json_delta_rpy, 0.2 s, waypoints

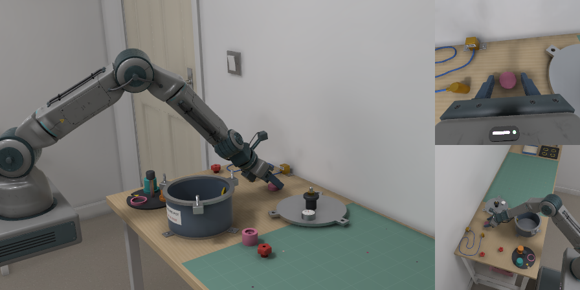R 769 -177 30, 70 0 -71, 0 -100 0, 58. Camera -119 -1379 645, 48 82 -31, 86 -51 -5

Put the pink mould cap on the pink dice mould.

{"arm": {"position": {"x": 0.8, "y": 0.0, "z": -7.4}, "rotation": {"roll": -0.1, "pitch": -0.1, "yaw": 0.0}}}
